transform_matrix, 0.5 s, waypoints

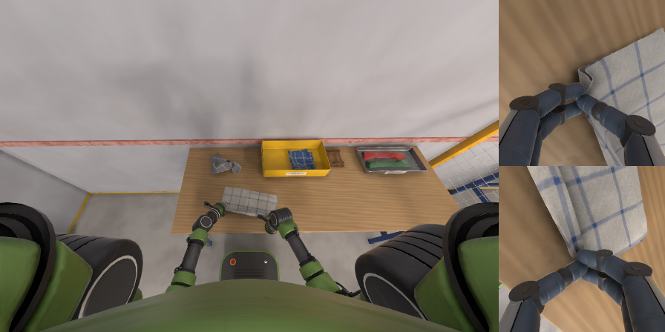R 346 -121 29, 49 -6 -87, 77 -42 47, 0, tips 0 -3 141, 12 4 143, -12 5 144. L 392 152 29, 34 -6 -94, 76 -58 31, 0, tips 0 3 141, 12 -6 144, -12 -5 144. Base. Head 0 58. Camera 101 0 978, 53 0 -85, 0 -100 0
right matrix: 0.396 0.774 0.494 0.346 0.904 -0.423 -0.063 -0.121 0.160 0.471 -0.867 0.029; gripper: 0.000; thumb: 0.000 -0.003 0.141; index: 0.012 0.004 0.143; middle: -0.012 0.005 0.144
left matrix: 0.560 0.757 0.336 0.392 0.815 -0.576 -0.058 0.152 0.150 0.307 -0.940 0.029; gripper: 0.000; thumb: 0.000 0.003 0.141; index: 0.012 -0.006 0.144; middle: -0.012 -0.005 0.144
base: 0.000 0.000 0.000
head: -0.001 1.014

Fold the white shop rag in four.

right matrix: 0.316 0.806 0.501 0.330 0.934 -0.358 -0.013 -0.125 0.169 0.472 -0.865 0.028; thumb: 0.000 0.016 0.129; index: 0.012 -0.010 0.135; middle: -0.012 -0.012 0.135
left matrix: 0.493 0.799 0.344 0.342 0.854 -0.520 -0.015 0.152 0.167 0.302 -0.939 0.029; thumb: 0.000 -0.016 0.129; index: 0.012 0.011 0.136; middle: -0.012 0.011 0.135
